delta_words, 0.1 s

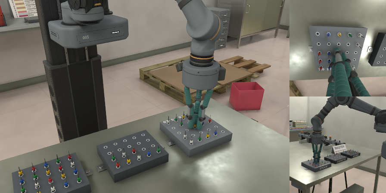R 152 442 666, 0 100 1, -29 1 -96, 15. Camera 484, -1 46 89, 100 1 0

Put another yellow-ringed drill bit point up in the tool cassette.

R left 1 away 1 close 15
